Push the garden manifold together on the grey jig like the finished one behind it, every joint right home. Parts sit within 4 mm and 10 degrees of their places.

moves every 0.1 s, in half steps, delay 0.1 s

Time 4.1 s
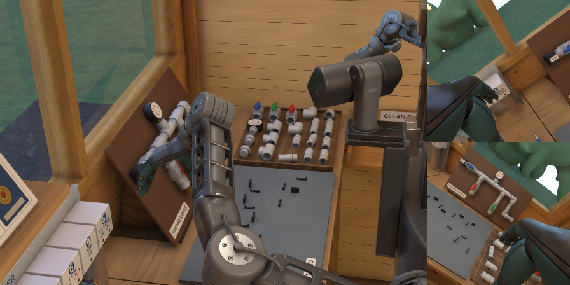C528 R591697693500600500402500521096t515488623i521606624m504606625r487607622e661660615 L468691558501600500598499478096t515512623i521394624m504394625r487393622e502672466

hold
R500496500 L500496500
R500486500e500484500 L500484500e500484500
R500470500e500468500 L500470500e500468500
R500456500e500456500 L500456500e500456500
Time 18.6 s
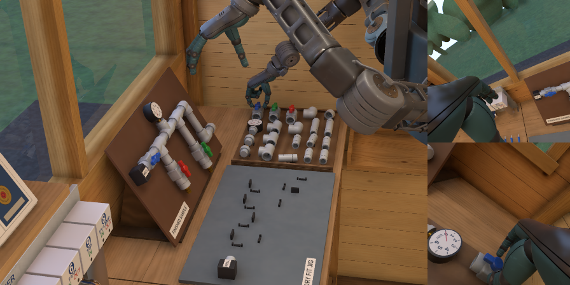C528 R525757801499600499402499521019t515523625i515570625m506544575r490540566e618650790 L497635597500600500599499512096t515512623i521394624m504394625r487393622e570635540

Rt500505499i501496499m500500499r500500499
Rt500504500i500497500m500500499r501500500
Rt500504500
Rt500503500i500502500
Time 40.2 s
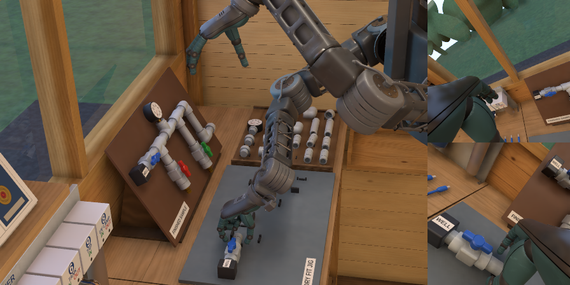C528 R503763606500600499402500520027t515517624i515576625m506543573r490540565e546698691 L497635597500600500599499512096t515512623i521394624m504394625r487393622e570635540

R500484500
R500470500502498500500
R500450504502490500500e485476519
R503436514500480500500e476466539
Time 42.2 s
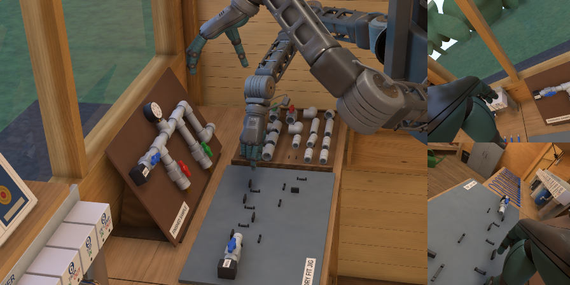C528 R521746683500600500478500403027t515517624i515576625m506543574r490540566e573670778 L497635597500600501599500512096t515512623i521394624m504394625r487393622e570635540

R524500607500438500500
R527500611500436498500
R527500611502436498500
R527500611502436500500
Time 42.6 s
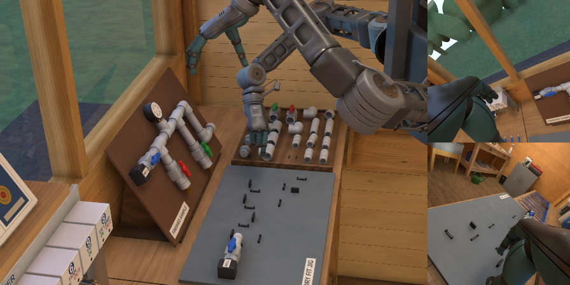C528 R525745702500600499515499401027t515517624i515576625m506543574r490540566e581669783 L497635597500600501599499512096t515512623i521394624m504394625r487393622e570635540

R525500613502436500500
R525502613502436498500
R525502613502438498500
R525500613502438500500
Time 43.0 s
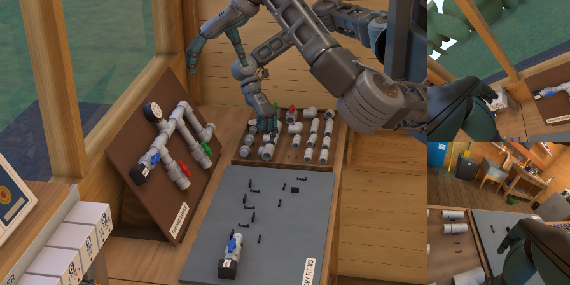C528 R531745727500600498561499421027t515517624i515576625m506543574r490540566e587669785 L497635597500600501599499512096t515512623i521394624m504394625r487393622e570635540

R527502613502436500500
R527506613504436500500
R525510609504438500500
R520520595504446500500
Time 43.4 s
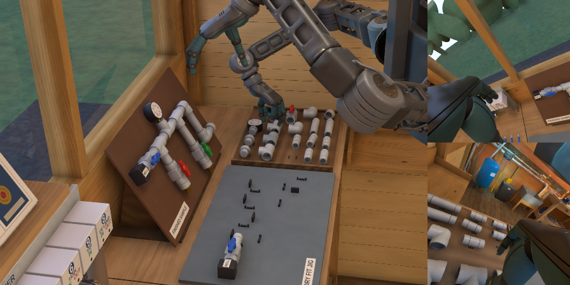C528 R536746750499600498589500454027t515517624i515576625m506543574r490540566e591668787 L497635597500600501599499512096t515512623i521394624m504394625r487393622e570635540

R514528573504456500500e500498502
R509532544504472500500e494498498
R503526520
R500518506
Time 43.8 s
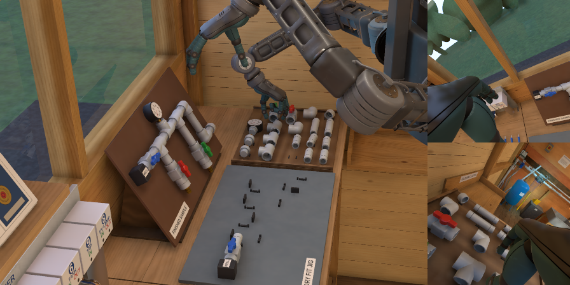C528 R539751763500600499598500479027t515517624i515576625m506543574r490540566e591668787 L497635597500600501599499512096t515512623i521394624m504394625r487393622e570635540

hold
hold
R500500500500500500500
R500502500
R500510500
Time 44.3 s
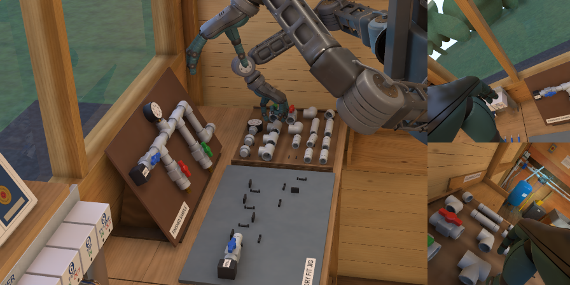C528 R539753764500600499598500479027t515517624i515576625m506543574r490540566e591668787 L497635597500600500599499512096t515512623i521394624m504394625r487393622e570635540

R498522500
R498532500
R500536500
R500536500
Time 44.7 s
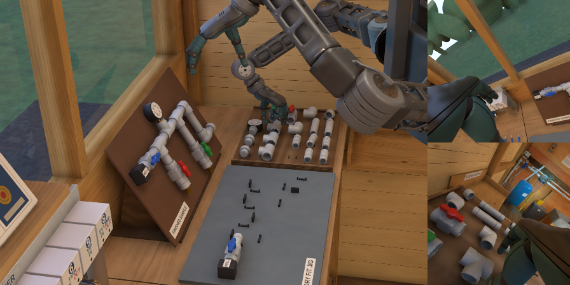C528 R538758764500600499598500479027t515517624i515576625m506543574r490540566e588670786 L497635597500600500599499512096t515512623i521394624m504394625r487393622e570635540

R500532500
R500524500
R500516500
R500508500
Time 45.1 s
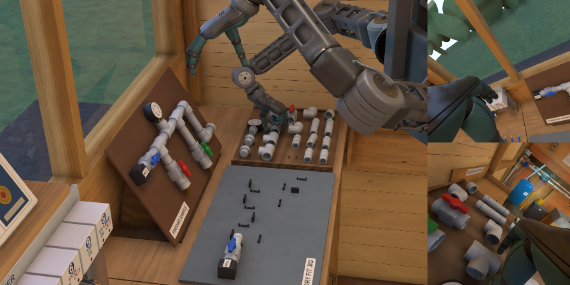C528 R538763764500600499598500479027t515517624i515576625m506543574r490540566e587671785 L497635597500600500599499512096t515512623i521394624m504394625r487393622e570635540

hold
hold
Rt500506500i500495500
Rt500502500i500499500
Rt500507499i500494499m500500499r500500499
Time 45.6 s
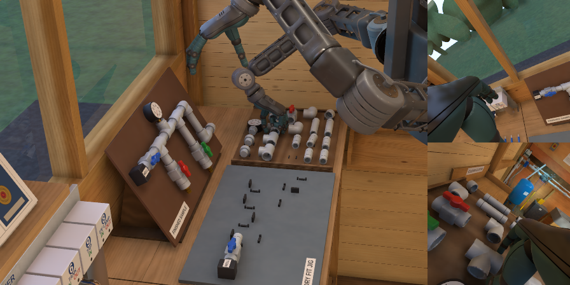C528 R538765764500600499598500479024t515520624i515573625m506543574r490540566e586671785 L497635597500600500599499512096t515512623i521394624m504394625r487393622e570635540

Rt500504500i500496500m500500501r500500501
Rr500500501
Rt500499500i500501500m500500501
Rt500505499i500495499m500500499r500500499
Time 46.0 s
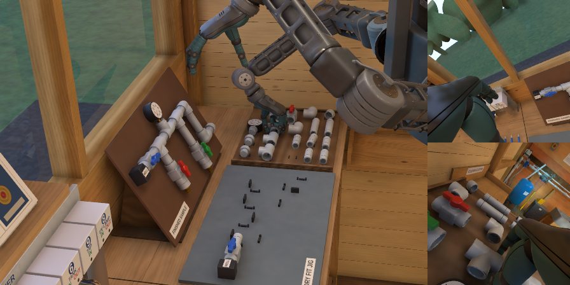C528 R538764764500600499598500479019t515523624i515571625m506543575r490540566e586671785 L497635597500600500599499512096t515512623i521394624m504394625r487393622e570635540

Rt501511498i501489498m500500497r500500497
R500498500t501515497i501485497
R500484500m500500497r500500497
R500466500500502500500t501515496i502485496m500500497r500500497
R500446496500514500500m500500497r500500497
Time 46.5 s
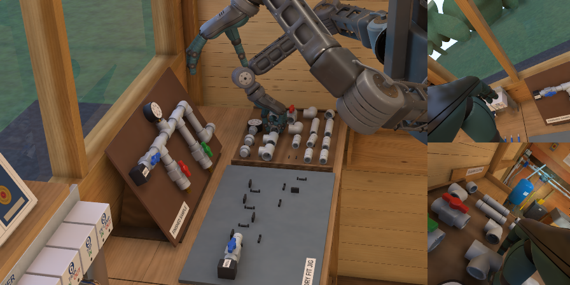C528 R538761764499600499598500478016t515525624i515569625m506543570r490540562e588670785 L497635597500600500599499512096t515512623i521394624m504394625r487393622e570635540

R497434486500528498500m500500497r500500497
R490432461500544498500m500500497r500501497
R484440431500558500500
R478462407500564500500m500500497r500501498
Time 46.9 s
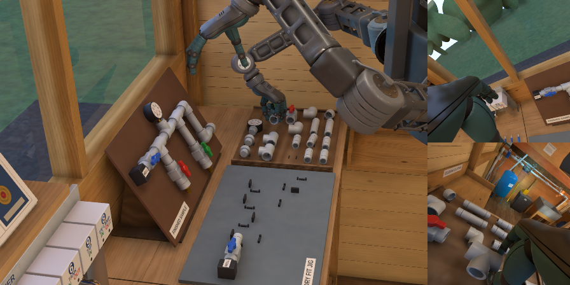C528 R537748756500600500587500451016t515525624i515569625m506543567r490541558e592668787 L497635597500600501599499512096t515512623i521394624m504394625r487393622e570635540

R476482397498566500500
R476496393498568500500
R476500393498568500500m500501498r500501499
R476502393498568500500
